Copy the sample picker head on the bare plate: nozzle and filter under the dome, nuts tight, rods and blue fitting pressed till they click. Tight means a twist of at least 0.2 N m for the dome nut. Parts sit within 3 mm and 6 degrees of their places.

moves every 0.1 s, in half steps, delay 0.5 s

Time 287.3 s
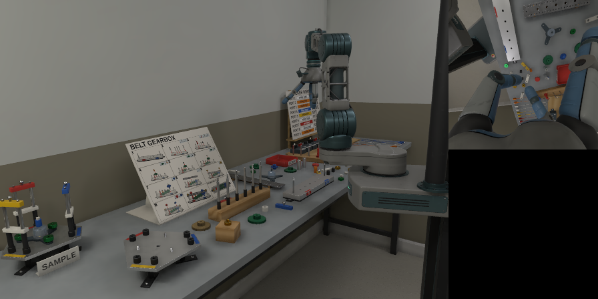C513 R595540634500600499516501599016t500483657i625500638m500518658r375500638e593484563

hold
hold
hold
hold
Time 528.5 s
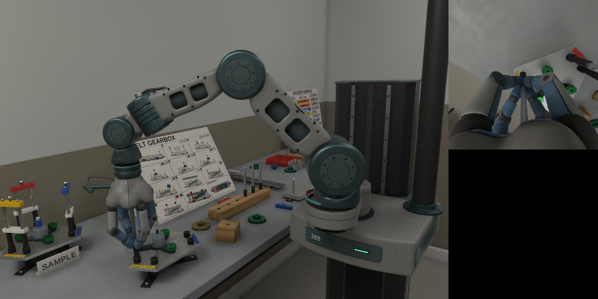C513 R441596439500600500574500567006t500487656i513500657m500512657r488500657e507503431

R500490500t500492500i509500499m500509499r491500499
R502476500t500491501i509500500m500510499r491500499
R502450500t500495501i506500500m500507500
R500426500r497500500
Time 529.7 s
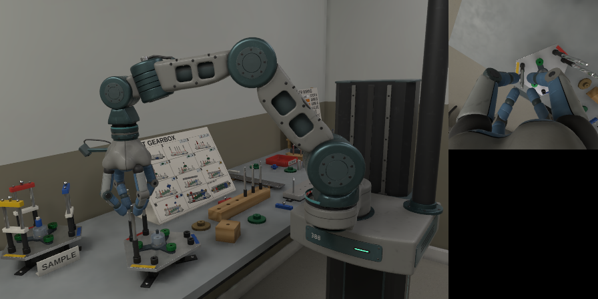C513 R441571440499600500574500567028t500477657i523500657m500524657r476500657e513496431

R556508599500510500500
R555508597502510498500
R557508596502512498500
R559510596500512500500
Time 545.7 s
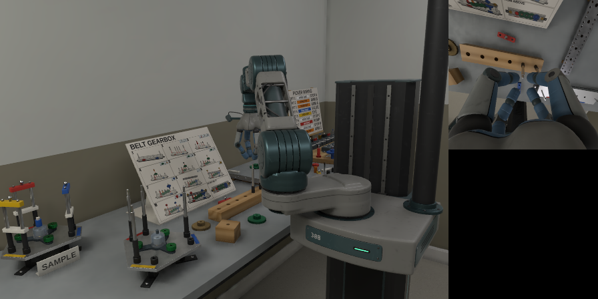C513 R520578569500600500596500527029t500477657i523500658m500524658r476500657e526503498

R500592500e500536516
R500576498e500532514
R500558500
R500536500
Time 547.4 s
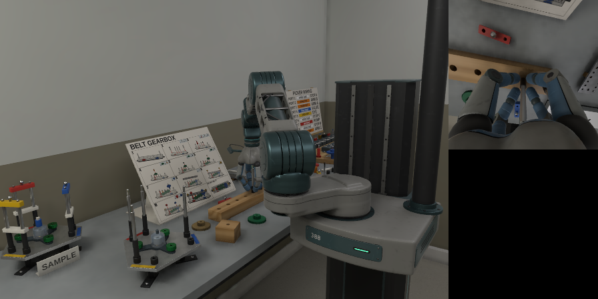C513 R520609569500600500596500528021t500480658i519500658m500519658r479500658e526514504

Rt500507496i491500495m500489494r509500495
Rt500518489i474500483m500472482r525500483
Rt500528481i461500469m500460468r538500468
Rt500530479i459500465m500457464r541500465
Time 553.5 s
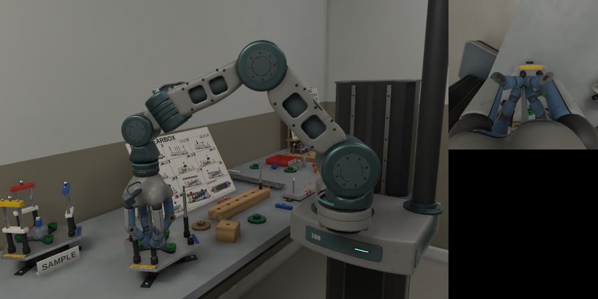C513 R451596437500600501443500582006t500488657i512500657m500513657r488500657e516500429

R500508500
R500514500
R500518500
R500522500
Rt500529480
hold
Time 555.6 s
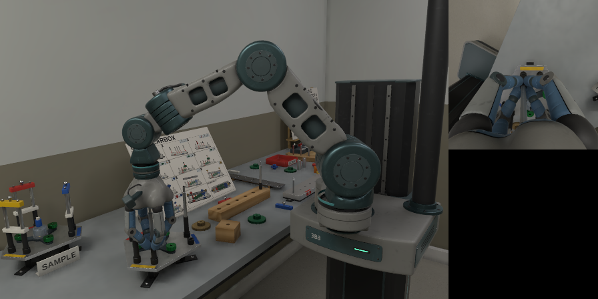C513 R451596437500600501443499582011t500485657i515500657m500515658r485500658e516499429

R503400506
R511412517
R522432535
R538458561
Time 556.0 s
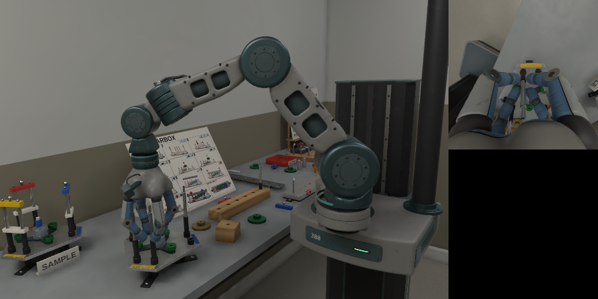C513 R451586437500600501443499582028t500477657i523500657m500523657r477500657e519496428

R551482581500498498500
R558496590
R559500592
R559502594
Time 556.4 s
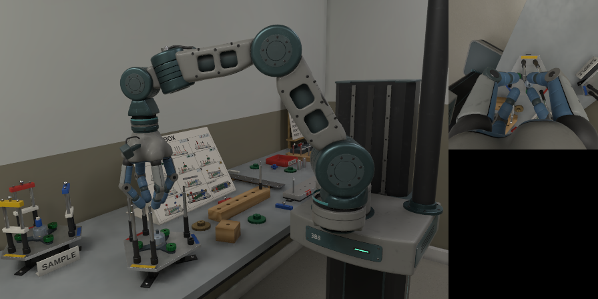C513 R454567440499600501443499582028t500476657i523500658m500524657r477500658e525492429

R559502596
R559502596500498500500e516500522
R555504597e510504525
R553508595
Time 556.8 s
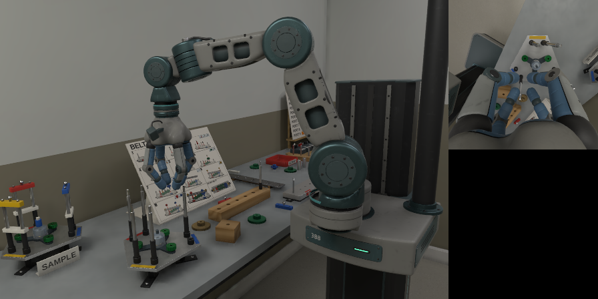C513 R465565458500600500442500581028t500476657i523500658m500524657r477500658e532488433

R549510598502500498500
R550510600
R550510600
R550510600502498500500
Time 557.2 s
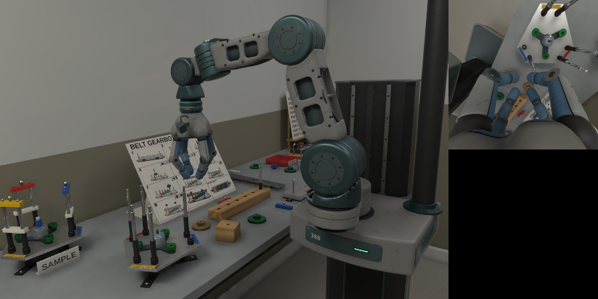C513 R478566479499600499441500581028t500476657i523500658m500524657r477500658e536488438

R550510600
R550510600
R550510600
R549512598500498500500
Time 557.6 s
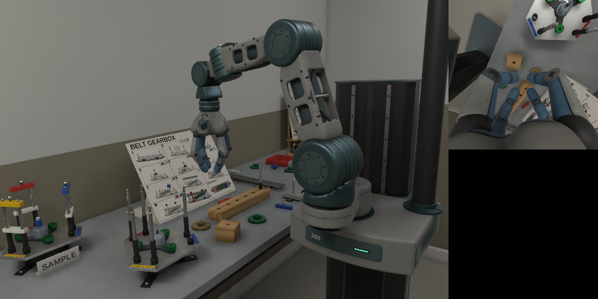C513 R488568500500600500441500581028t500476657i523500658m500524657r477500658e534488446

R549512598
R550510600e493526572
R548510600
R549512598502500500500
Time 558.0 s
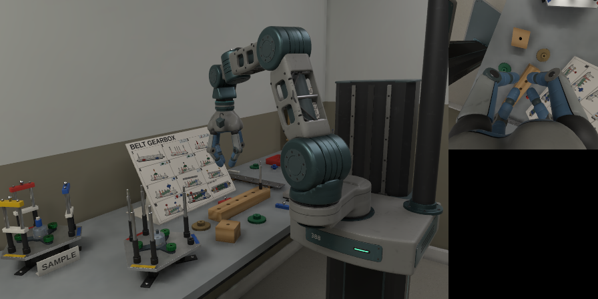C513 R499570521500600500440500580028t500476657i523500658m500524657r477500658e530490458

R550512600502498500500
R551512597
R553514595
R553516593
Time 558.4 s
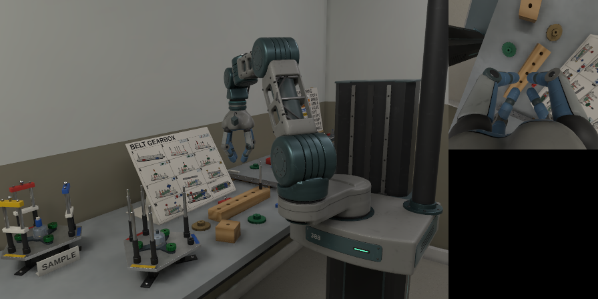C513 R509572542500600499439500579028t500476657i523500658m500524657r477500658e528496474

R548514586502498500500
R536510565
R524508541
R513504518
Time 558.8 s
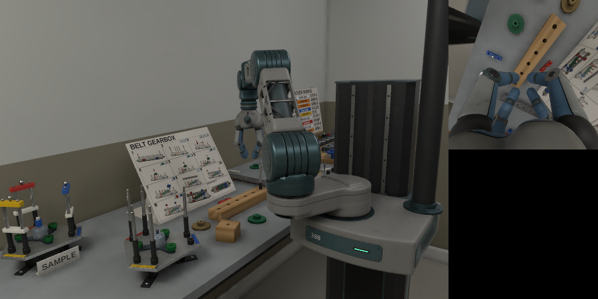C513 R520575563500600499438500579028t500476657i523500658m500524657r477500658e527502492

hold
hold
hold
hold
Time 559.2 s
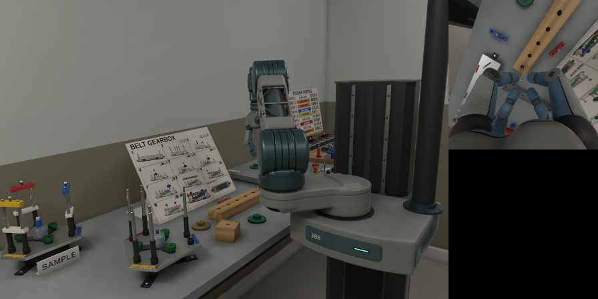C513 R528577578500600499438500578028t500476657i523500658m500524657r477500658e529507506

R498514500
R498534498
R498562500e501526506
R498584500500502500500
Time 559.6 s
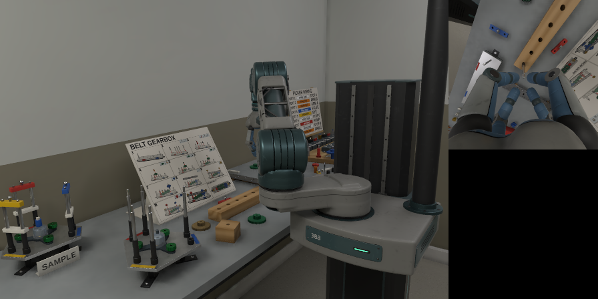C513 R528577578500600500438500578028t500476657i523500658m500524657r477500658e529507506

R498594500
R500594500
R500578498
R500558498
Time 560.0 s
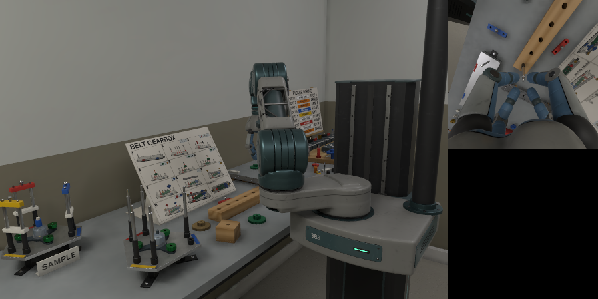C513 R528584578500600500438500578028t500476657i523500658m500524657r477500658e529510507

R500536500
R500520500
R500508500
hold
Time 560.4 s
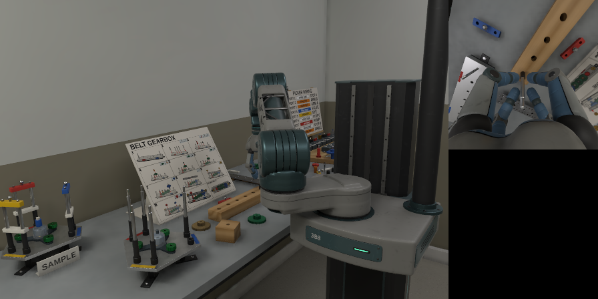C513 R528603578500600500438500579028t500476657i523500658m500524657r477500658e529516510

hold
R502498500t500505500i495500500m500495500r505500500
hold
R502500500t500505500i495500500m500495500r506500500
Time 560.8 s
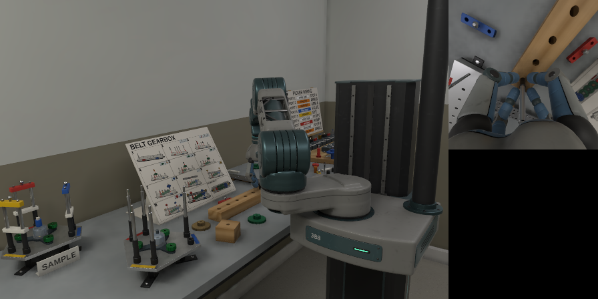C513 R528609578500600500438500579028t500476657i523500658m500524657r477500658e529518511

Rt500505500i495500500m500495500r506500500
Rt500505500i495500500m500495500r506500500
Rt500505500i495500500m500495500r506500500
Rt500505500i495500500m500495500r506500500
Rt500501500i498500499m500498499r503500499
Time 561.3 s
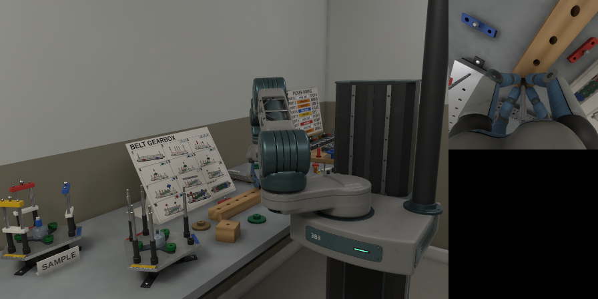C513 R528609578500600500438500579019t500481657i519500658m500519657r481500658e529518511

Rt500511493i481500489m500482489r519500488
Rt500522485i466500475m500467476r534500474
Rt500528479i458500464m500459465r542500463
Rm500460466r541500464
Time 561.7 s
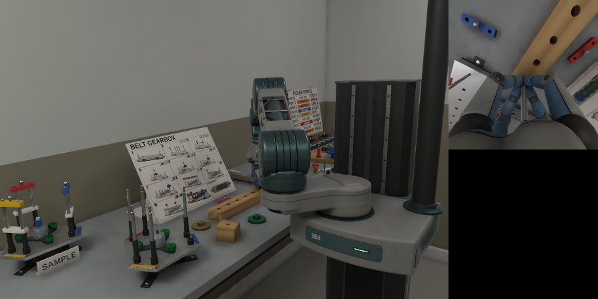C513 R528609578500600500438500579010t500486658i515500658m500515658r486500659e529518511

Rt500526481
R500498498i459500466
R500492498
R500482500
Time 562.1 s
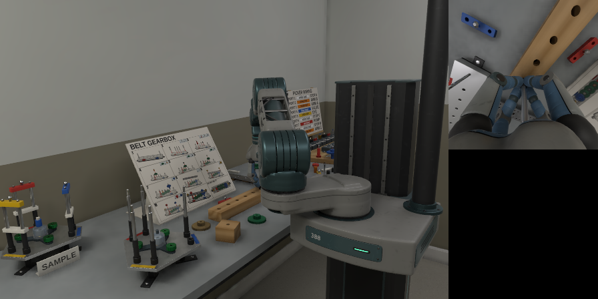C513 R528609578500600500438500579006t500488656i513500657m500513657r488500657e529518511

R500466500
R500448498
R500428498
R499416496e500474484
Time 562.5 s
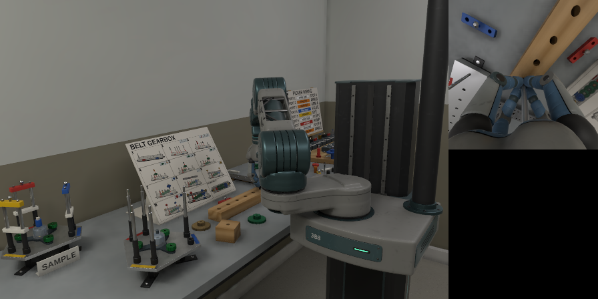C513 R528608578500600500438500579006t500488656i513500657m500513656r488500657e529518510

R493420481500498500500
R485434456500494500500
R475456427498492500500
R466476408498492500500
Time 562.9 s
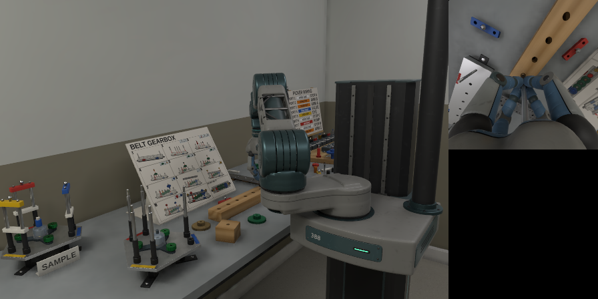C513 R528598578500600500438500579006t500488656i513500657m500513656r488500657e529513508

R460488399500490500500
R459492393500488500500
R461494393498490498500
R459494393498490498500
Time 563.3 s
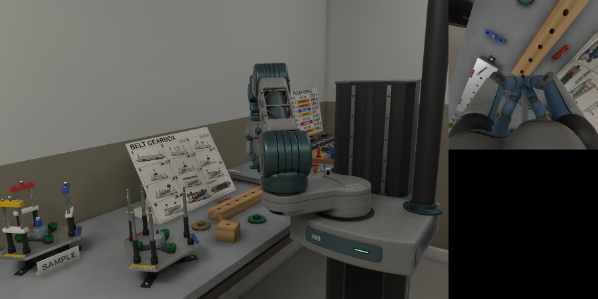C513 R525584569500600501436499577006t500488656i513500657m500513656r488500657e529506498

R458492395498488500500
R457492393498488500500
R456492396498490500500
R456492396498490498500
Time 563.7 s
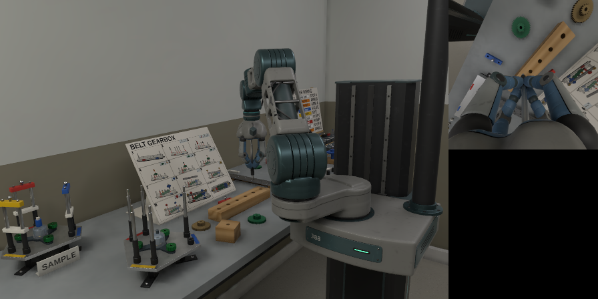C513 R517582547500600501430499572006t500488656i513500657m500513656r488500657e530498478

R456492396498490498500
R456492396498490500500
R453492394498488500500
R455492394498488500500
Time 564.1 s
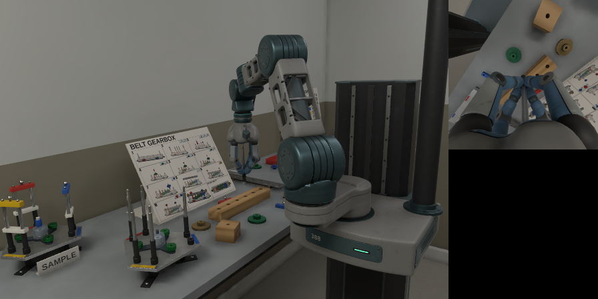C513 R508580525500600501425499566006t500488656i513500657m500513656r488500657e532492460

R456492396500488500500
R456492396500490500500
R454494396498490500500t500525482i459500465
R454494398498490500500
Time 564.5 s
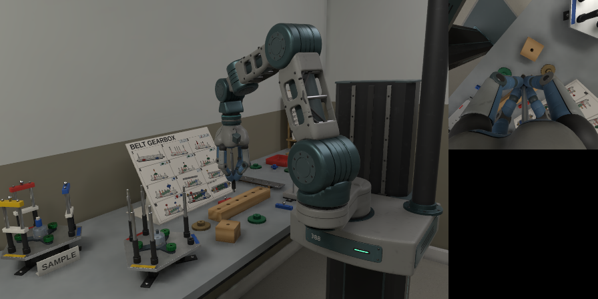C513 R498579502500600501420500560006t500488656i513500657m500513656r488500657e537488446

R454494400498488500500
R452498408498488500500
R443510434498490500500
R438526463498490500500
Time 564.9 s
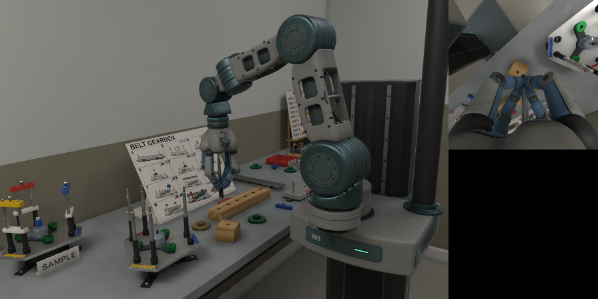C513 R489577480500600501415500553006t500488656i513500657m500513656r488500657e541487436

R450546490
R466558503500496502500
R485554506
R494538503
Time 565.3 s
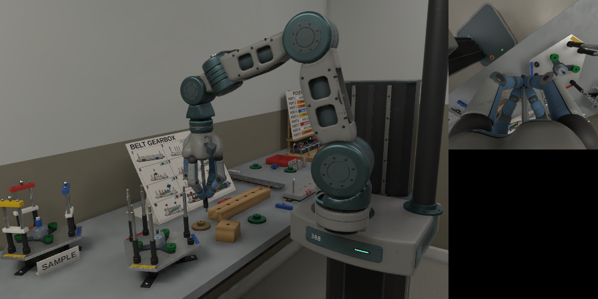C513 R478577461500600501411500546006t500488656i513500657m500513656r488500657e539487432

R500520502
hold
hold
hold
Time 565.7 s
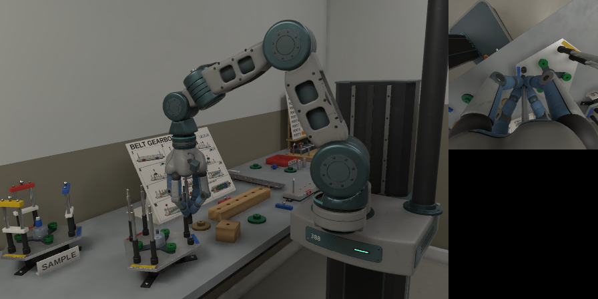C513 R470588460501600501410500543006t500488656i513500657m500513656r488500657e530491435

R500504500
R500508500
R502514498498500500500
R502518498t500525483
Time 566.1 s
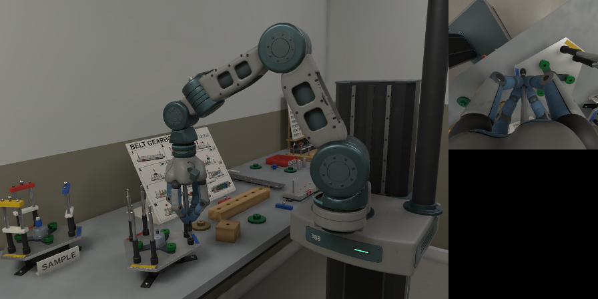C513 R470590460500600501410500543006t500488656i513500657m500513656r488500657e529491435

R502518500
R502516502
R502512500
R502508500
hold
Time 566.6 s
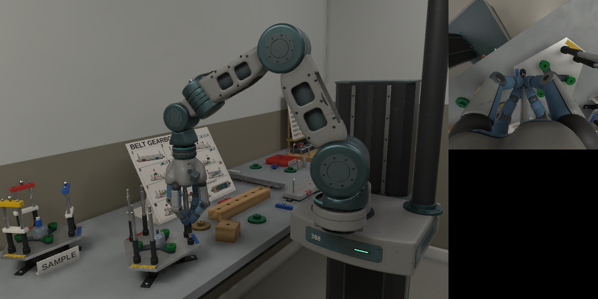C513 R471593459500600500410500543006t500488656i513500657m500513656r488500657e528492436

hold
R500508500
R500514500
R500518500
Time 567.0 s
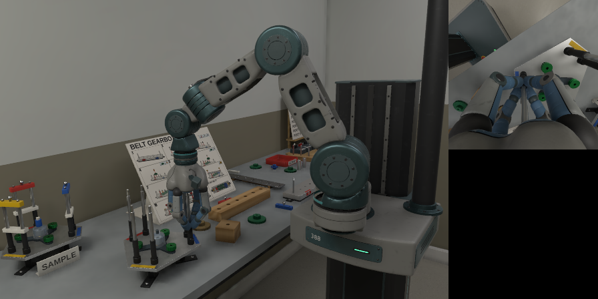C513 R471596460500600500410500543006t500488656i513500657m500513656r488500657e527492436

R500522500
Rt500527481i460500466
hold
R500512498
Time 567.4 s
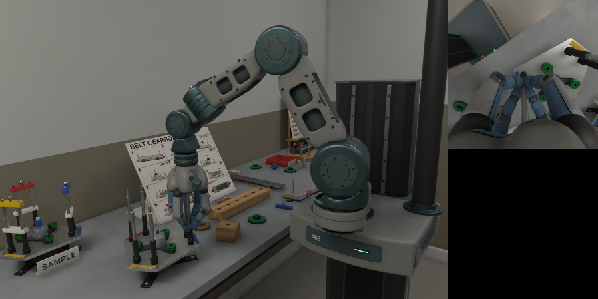C513 R471596460499600500410499543006t500488656i513500657m500513656r489500657e527492436

R500504498
R500498500
R500492500
hold
R500492500
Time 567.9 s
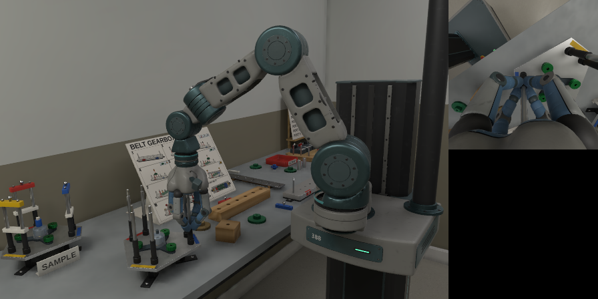C513 R471596460499600500410499543006t500488656i513500657m500513656r488500657e527492436

hold
hold
R500496500t500514492i477500486m500478486r523500485
R500498500t500501500i501500500m500501500r501500500
Rt500498500i502500500m500502500r498500500
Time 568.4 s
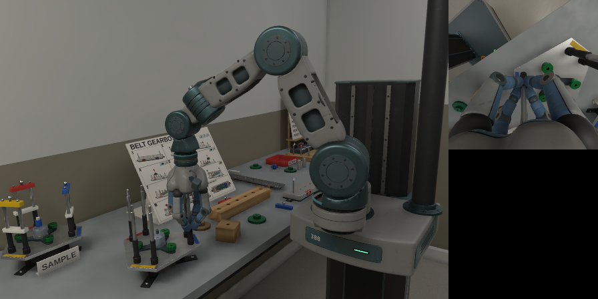C513 R471596460500600500410500543006t500488656i513500657m500513656r488500657e527492436

R500496500t500496500i504500500m500504500r496500500
R500488500t500492499i508500499m500508499r490500499
R500476500t500490500i508500500m500508500r489500499
R500450500t500494501i506500500m500506501r493500500
R500424500
R502404500
R503398506500498498500
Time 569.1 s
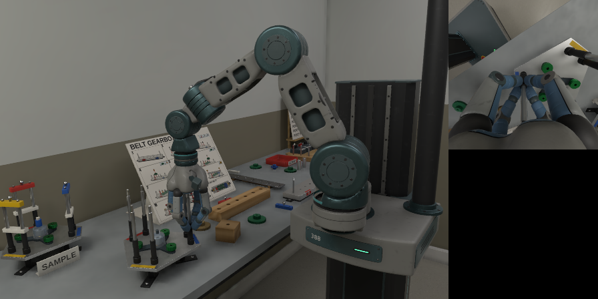C513 R471595460500600500410500543013t500484656i517500657m500516657r485500658e528492436

R508410523500492498500
R511432547500486498500
R517464574500478498500
R519494596500470500500
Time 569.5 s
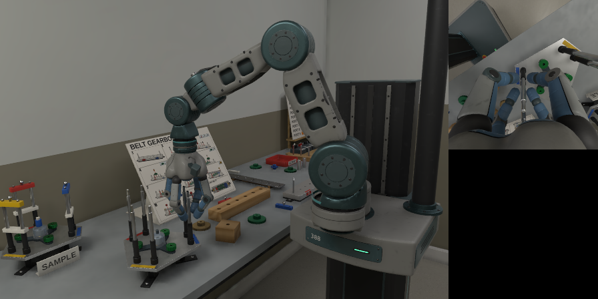C513 R471583460499600500410499543028t500477657i524500657m500523657r476500657e534489434

R518518606500464500500
R517530609500464500500
R512536607500464500500e464520558
R512536607502464500500
